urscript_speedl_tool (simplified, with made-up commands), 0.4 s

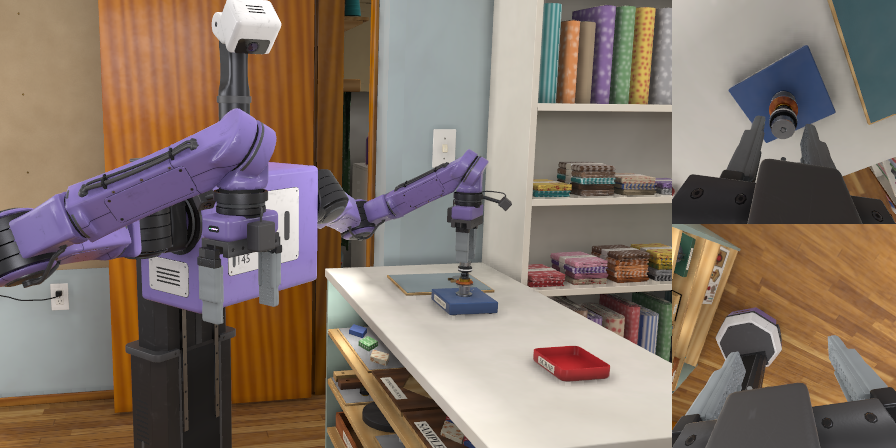R -120 274 953, 0 100 0, -61 0 -80, 94. L 317 376 1757, 0 100 0, 47 0 88, 42. Base. Camera 506, 0 17 99, 100 -1 0

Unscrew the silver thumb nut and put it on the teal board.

right: speedl(in_tool([0.000, 0.000, 0.000, 0.00, 0.00, 0.00]), a=5)
right: rq_move(0)
left: speedl(in_tool([0.001, -0.002, 0.017, 0.00, 0.00, 0.00]), a=5)
left: rq_move(141)
set_base([0.000, 0.000, 0.000])
